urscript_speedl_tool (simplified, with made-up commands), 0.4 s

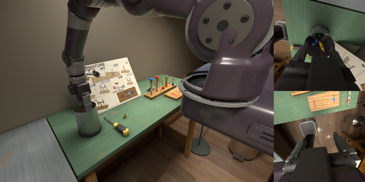R 339 116 775, 0 100 0, 74 0 67, 94. L -252 322 533, 0 100 0, -68 0 74, 73. Base. Camera 466, -2 43 90, 100 4 0

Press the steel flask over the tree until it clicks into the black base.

right: speedl(in_tool([0.000, 0.000, 0.000, 0.00, 0.00, 0.00]), a=5)
right: rq_move(0)
left: speedl(in_tool([0.001, 0.000, 0.012, 0.00, 0.00, 0.00]), a=5)
left: rq_move(44)
set_base([0.000, 0.000, 0.000])
